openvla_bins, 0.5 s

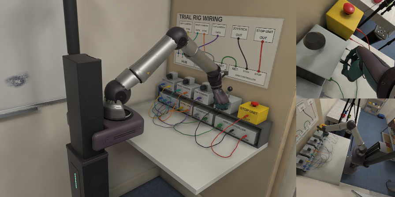R 409 57 1347, -10 71 69, 58 61 -54, 0, tips 18 37 106, 19 56 108, 7 45 62, -10 43 55, -22 42 51. Base. Camera 683, 4 -93 -36

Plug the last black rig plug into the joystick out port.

131 128 129 81 139 92 0 128 128 128 128 128 128 128 128 128 128 128 128 128 128 128 128 128 128
